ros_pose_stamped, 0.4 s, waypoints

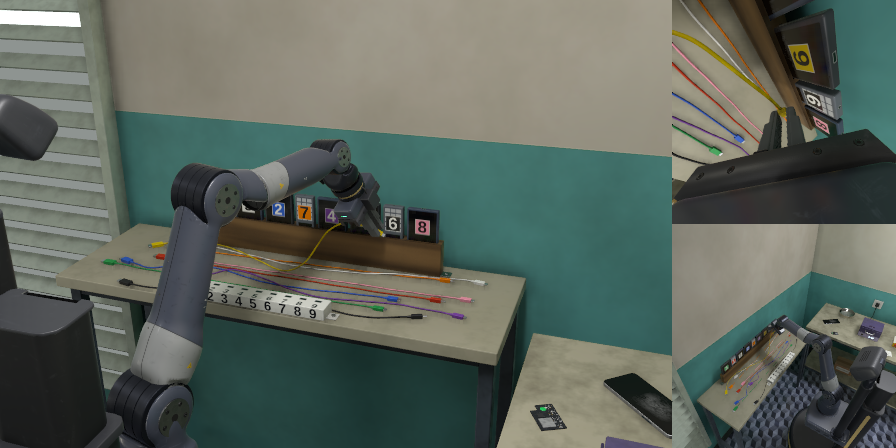R 647 -214 972, 46 -29 -84, 85 -14 51, 10. Base. Camera -868 -686 1639, 87 32 -38, 34 -94 -2
pose: {position: {x: 0.6467, y: -0.2136, z: 0.9722}, orientation: {x: 0.751, y: 0.597, z: 0.093, w: 0.266}}
gripper: {position: 0.0104}
base: {forward: 0.0000, left: 0.0000, turn_left: 0.000}

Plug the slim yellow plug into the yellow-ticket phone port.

pose: {position: {x: 0.6548, y: -0.2012, z: 0.9993}, orientation: {x: 0.853, y: 0.441, z: 0.186, w: 0.207}}
gripper: {position: 0.0003}
base: {forward: 0.0001, left: 0.0001, turn_left: 0.000}
